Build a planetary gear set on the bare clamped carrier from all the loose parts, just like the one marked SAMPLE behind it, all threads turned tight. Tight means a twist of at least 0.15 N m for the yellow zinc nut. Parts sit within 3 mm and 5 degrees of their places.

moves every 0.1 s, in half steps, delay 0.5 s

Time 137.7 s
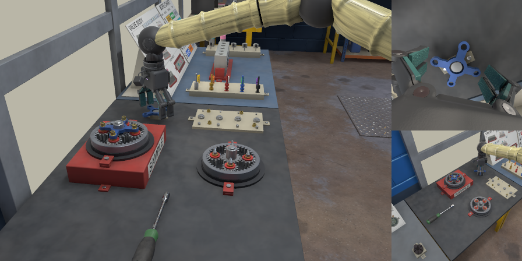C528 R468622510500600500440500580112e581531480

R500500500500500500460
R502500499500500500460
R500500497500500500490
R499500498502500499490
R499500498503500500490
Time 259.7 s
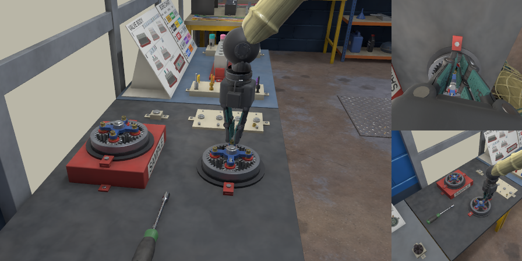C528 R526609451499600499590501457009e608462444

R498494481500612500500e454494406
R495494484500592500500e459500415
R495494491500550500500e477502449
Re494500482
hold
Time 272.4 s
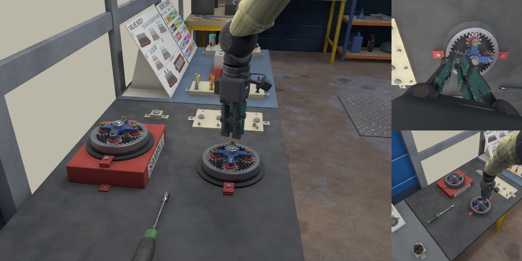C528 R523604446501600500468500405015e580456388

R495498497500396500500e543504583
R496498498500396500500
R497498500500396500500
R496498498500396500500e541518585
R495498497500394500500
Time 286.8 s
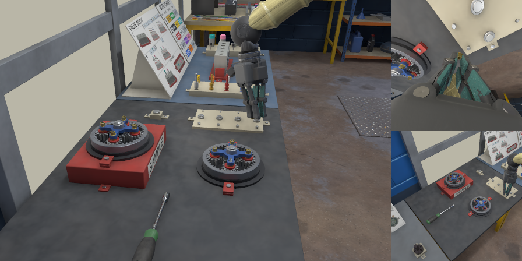C528 R544606479519594472583500555009e630482475

R458482393500416500500e440484450
R466492412500432500500e451492460
R476506437498450501500
R486520466498470501500
R494528487498488501500
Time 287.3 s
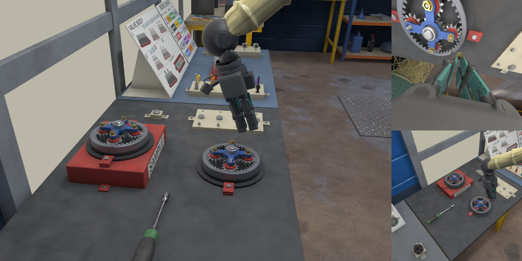C528 R532601448534594496513499599009e610476464

R499520496
R499506498500500500500
hold
hold
R502506499
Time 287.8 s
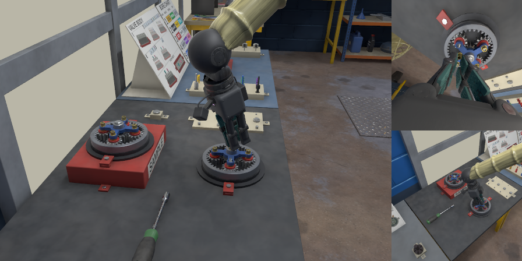C528 R524601428531594515458500591009e598475454

R503512498
R500516497
R499514498
R500508500
hold
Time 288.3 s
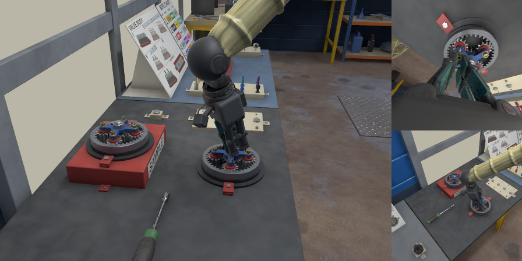C528 R524604427531594515456500590009e596475454

hold
R503502495498546504500e509502508
R505502491498592507500
R506502488497610510500e525488506
R503502488502610509500e527480499
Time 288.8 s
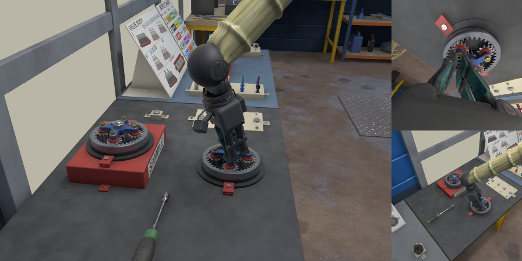C528 R524607427531594515456500590009e594476454

R500502487503612508500e524472486
R497502487505612506500e521462468
R493502488507612505500e514456453
R491500489508612504500
R491500492508612504500
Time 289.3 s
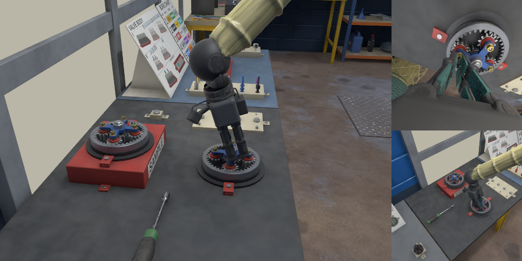C528 R524607425529596497508501600009e598475455

R488500494508612501500
R488500497509612498500e474452390
R486500501509612495500e466458379
R488500504509612495500e458466370
R488500507509612493500e452476362
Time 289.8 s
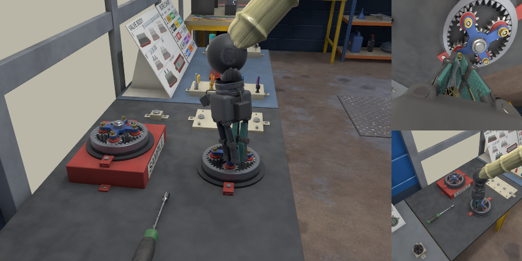C528 R523608422509598481590500545009e602465446

R490498510508612491500
R493498513505612491500
R495498517505612491500
R499498518504610489500e442522372
R501498517503602490500e449528390
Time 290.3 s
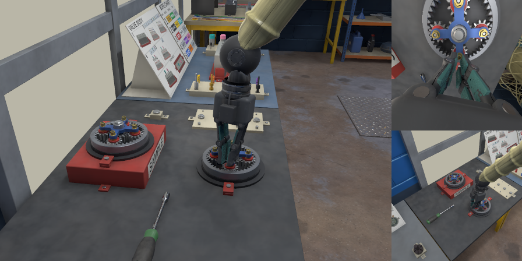C528 R519608422493599488584500446009e596454418

R504498518501596492500e459526423
R504496512502568493500e476516460
R503496508502532496500
hold
hold
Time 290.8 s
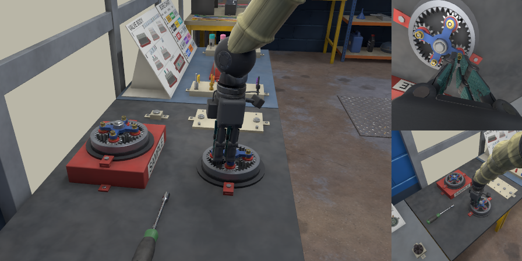C528 R517609426495600498497498400009e581455385

R501496502502498499510
R501496502500498500505
hold
hold
R499500498502488499500
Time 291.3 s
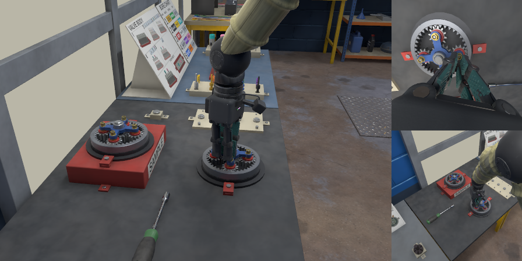C528 R517609428499600500449500414009e576458376

R495500491502446499500
R495500484502402499500
R499500483500382500500e537480583
R502500480500380500500e540482589
R507500479500382500500e538488587
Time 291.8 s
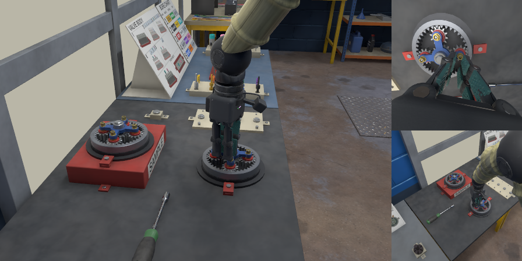C528 R517608428499600500450499414015e576458376

R511500481500382500500e537492585
R514500486500380500500e540496589
R517500489500380500500e541502590
R518500494500380500500e540506593
R519500495502382499500e540512596
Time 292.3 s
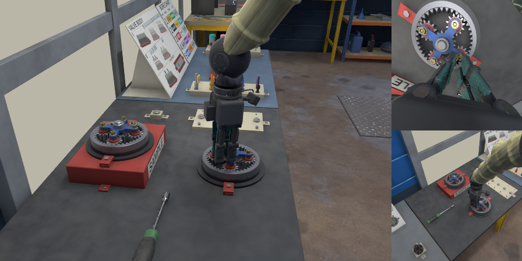C528 R517608424500600500530500405015e583455391

R520502499502382499500
R518502506500382500500
R516500510500382500500e543532606
R516500513500380500500e543542609
R511502514500380500500e542550607
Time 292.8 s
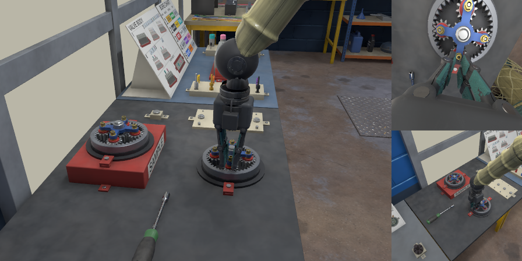C528 R521608421500600500599500485014e594454414

R505500516502382499500e538556603
R501500517502384499500e534560595
R498500517500394500500e529558582
R497500510500434500500e517536548
R500500503501476502485
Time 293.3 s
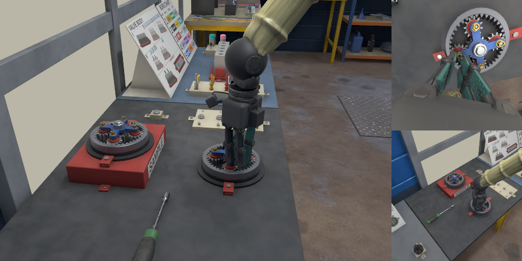C528 R525608423500600500557500582015e605461442

hold
R500500497500500500500
hold
R500500497500508500500
R501500489500548500500
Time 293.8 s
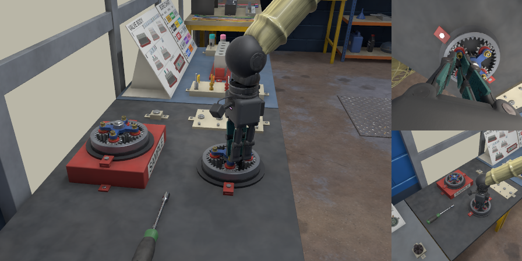C528 R526608428500600500468500595014e613475464

R502498483499590498500e476452435
R498498478499612498500e467444416
R494498479499618498500e464444406
R491498482500620500500e461450399
R488498484500620500500
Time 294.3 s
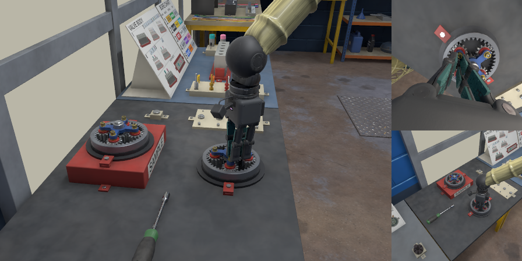C528 R526609427500600500468500595009e614475463

R486498488500620500500
R484498492500620500500e458470395
R482498496501620502500e460478401
R483498501501620502500
R482496506500620500500
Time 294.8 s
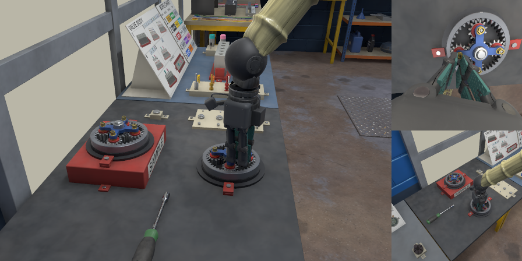C528 R525609423500600500561500579009e605461441

R485496510502620499500
R488496514503620500500e460498404
R492496516503618500500e464502409
R496496518502618499500e462508407
R501496520502620496500e460514404
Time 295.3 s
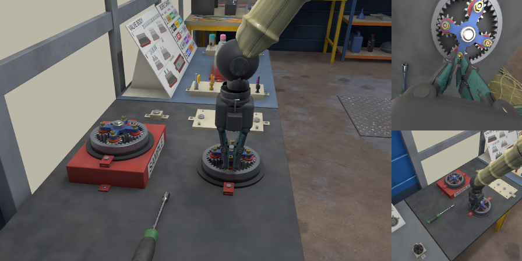C528 R520609421500600499598500480009e593454415

R505496519503620498500e460518404
R509496518502614499500
R509496511502574499500
R505496503502528496500
hold
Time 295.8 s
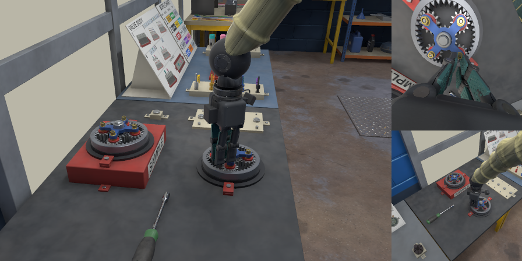C528 R516609424499600498525499403009e583455393

hold
R504496499499498498510
R504496499499498498505
hold
hold
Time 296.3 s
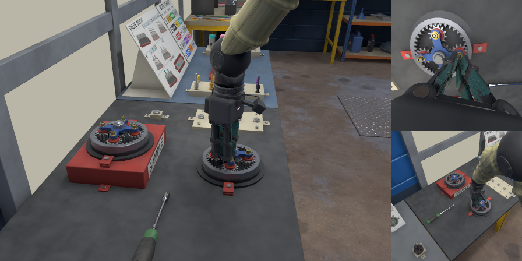C528 R517609428499600500449500414009e576458376

R499500498500494500500
R497500492500454500500
R496500485500408500500e528484562
R498500481500386500500e536482578
R502500480500380500500e537482583
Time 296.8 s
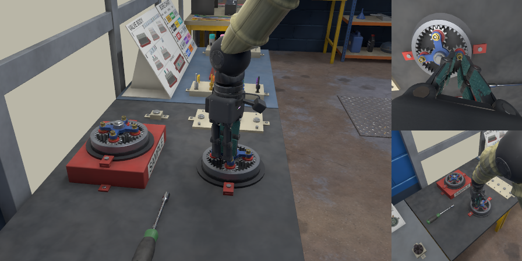C528 R517608428500600500450500414015e576458376

R505500481502380499500e536486584
R509500483502382499500e537492585
R512500486500382500500
R517500489500380500500
R519500492500380500500e540504593
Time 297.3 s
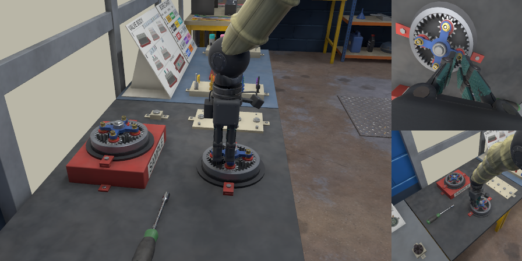C528 R517609425500600500503500400015e581456386

R519500495500382500500e541510600
R520502499500382500500e542518602
R519502505500382500500e542526602
R517500509502382499500e543532606
R514500512502380499500
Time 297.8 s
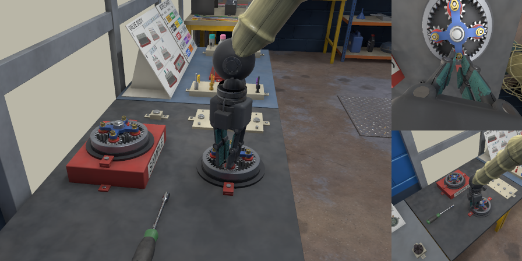C528 R519609421500600500591500459015e591454408

R511502514500380500500
R508500517500382500500e541556603
R504500518500384500500e537562598
R498500517502388499500e528562587
R497500512502424499500
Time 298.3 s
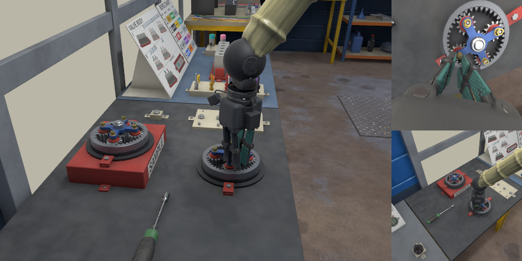C528 R524609422500600500577500564015e603459435

R498500504500470500485
hold
hold
R500500497500500500500
R500500497500502500500
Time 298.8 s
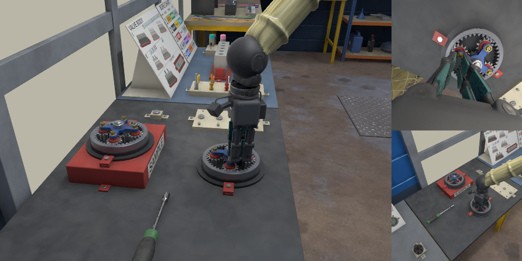C528 R526609427500600500479500598015e613473462

R501500492500538500500
R502500483500584500500e480454439
R499500480500610500500e470444417
R494498479499618498500e464444406
R491498482497620500500e461448399
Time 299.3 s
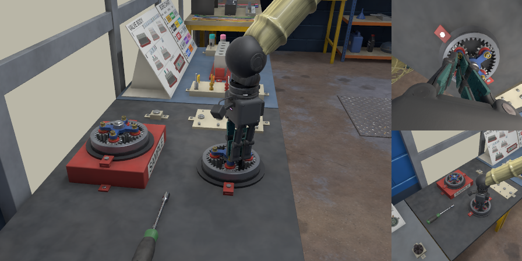C528 R526609428500600500466500594010e614476465

R488498484498620501500e458452395
R484498487500620500500e457460394
R483498491500620500500e457468394
R482498496500620500500e458474395
R480498501501620502500e458482398
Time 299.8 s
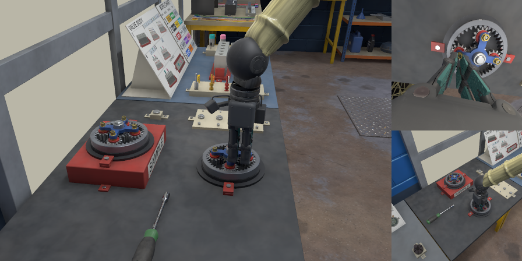C528 R526609424500600500537500593009e607465448

R481498505503620500500e459488400
R482498509503620500500
R486496514500620500500
R490496516503620500500
R492496519503620500500e461506403
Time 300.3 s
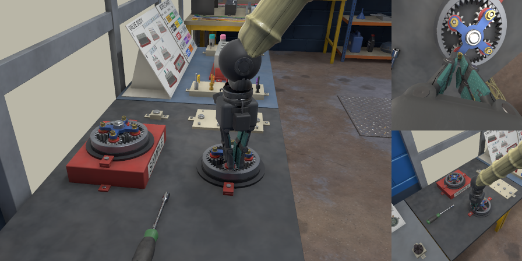C528 R521609421500600499600500507009e596455422

R498496520503618498500e462512410
R502496522502618499500e462516410
R506496521502618499500e461520406
R506496513503584498500e471518428
R504496505503536498500e486510460
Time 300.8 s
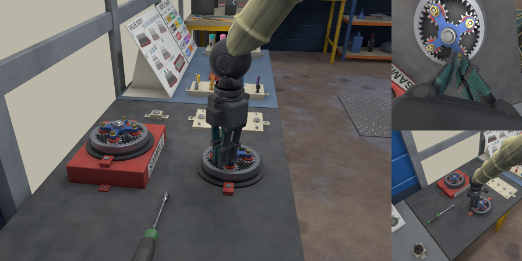C528 R517609423500600498550499413009e585454398

hold
hold
R502496499499498498510
R502496499499498498505
R502496499500500500500
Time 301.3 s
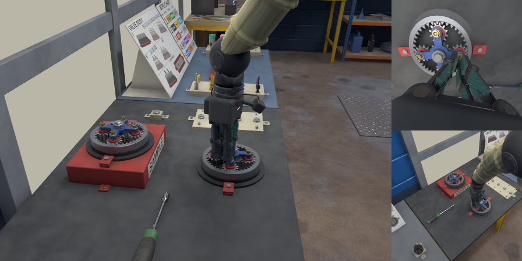C528 R517609428499600499452499412009e577458379

hold
R500500500500498500500
R498500494502464499500
R497500487502418499500
R498500481500388500500e534480578
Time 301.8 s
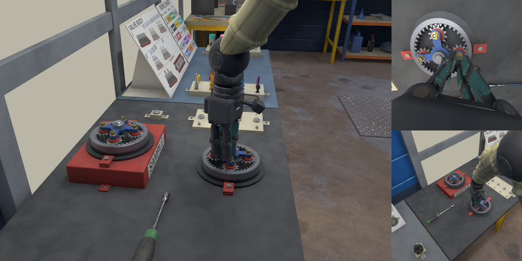C528 R517609428500600500450500413015e576458377

R501500482500380500500e538482590
R504500482500380500500e538486587
R508500481500380500500e537492585
R513500484500382500500e538496587
R517500489502382499500e540500589
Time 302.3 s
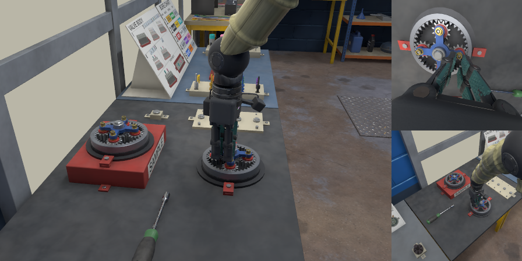C528 R516609426500600500476500403014e578457381

R518502491502382499500
R519500495500380500500
R520500499500380500500e542516602
R521500504500382500500e543524606
R519502508500382500500e543532606
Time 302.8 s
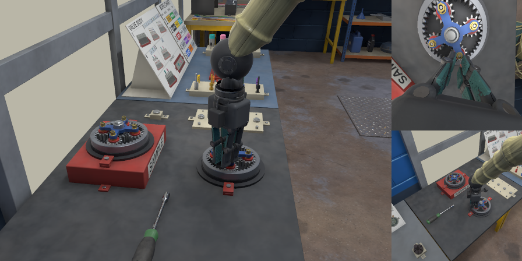C528 R518609422500600500577500436014e589454404

R514502512500382500500e543540606
R511500514502380499500e540548606
R508500517502380499500e539554604
R504500518500382500500e536560597
R501502517500386500500e531562588
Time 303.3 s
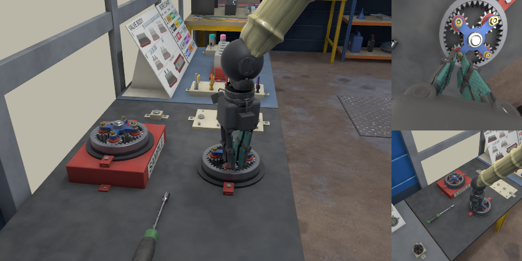C528 R523609421500600500591500541015e600457429

R499500511502416499500e520546561
R499500506502462499485
hold
hold
hold
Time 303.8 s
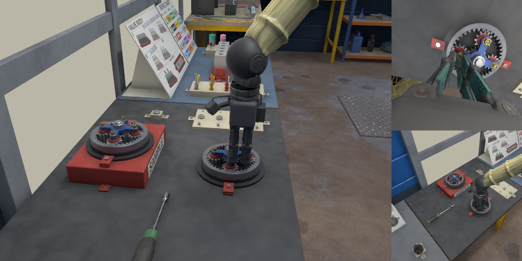C528 R526609426500600500503500600014e611470457

hold
R501500492498530501500
R502498486498576501500
R499498480500606500500e471444421
R497498480500616500500e465442408
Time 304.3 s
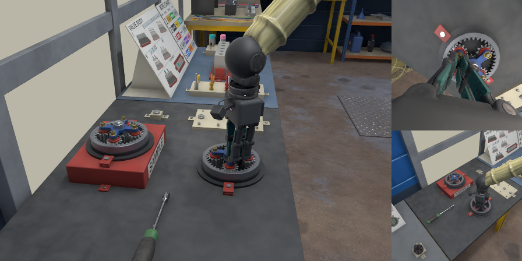C528 R526609428501600500466500594010e613476465

R492498481500618500500e463446402
R488498484497620500500
R484498487498620501500
R483498491500620500500e457464391
R481498495502620499500e458472395
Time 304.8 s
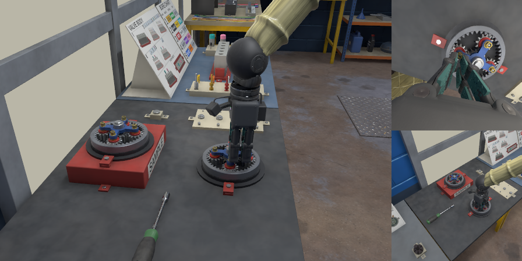C528 R526609425500600500512500599009e610469455

R480496501500620500500e459480400
R481496505501620502500e459484400
R483496511503620500500e459490400
R486496514504620499500e462496400
R488496517503620500500e461500403
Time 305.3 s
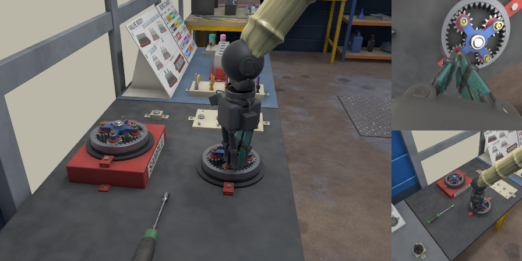C528 R523609421500600499594500533009e599457428

R492496519503618500500e461504403
R496496521503618498500e461508403
R501496520503618498500e460514401
R505496519503618498500e461518403
R507494515502592499500e469516422
